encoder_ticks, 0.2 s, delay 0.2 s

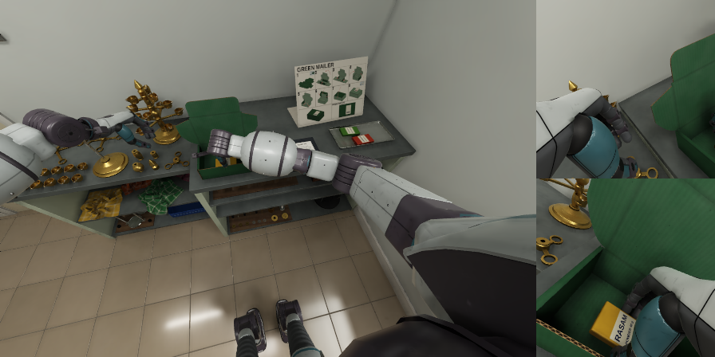R joints 64 21 -70 93 18 -80 68, 723 47 31, -1 0 -100, 100 -5 -1, 53, tips 22 21 153, 30 94 155, 6 95 155. L joints 75 65 -70 99 71 -36 27, 760 314 199, 11 -29 -95, -96 22 -18, 26, tips 22 -35 153, 30 -81 155, 6 -81 155. Torso joints 530. Base. Camera 146 -17 694, 54 -13 -83, -24 -97 0
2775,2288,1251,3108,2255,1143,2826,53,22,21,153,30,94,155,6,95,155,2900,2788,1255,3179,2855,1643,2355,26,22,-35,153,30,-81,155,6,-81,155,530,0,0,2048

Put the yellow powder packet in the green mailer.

2768,2288,1249,3101,2247,1155,2828,56,22,20,153,30,95,154,6,97,155,2900,2788,1255,3178,2855,1643,2355,26,22,-34,153,30,-81,155,6,-82,155,530,0,0,2048
